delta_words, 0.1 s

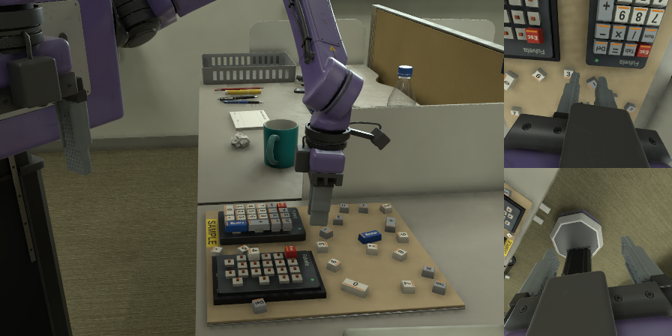R -205 196 421, 0 100 0, -57 0 -82, 94. L 107 407 734, -6 100 0, 2 0 100, 26. Base. Camera 466, 0 40 91, 100 1 0

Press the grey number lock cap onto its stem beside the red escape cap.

R right 0 tipaway 0 L right 32 down 13 away 51 cw 4 tipleft 1 B500500500
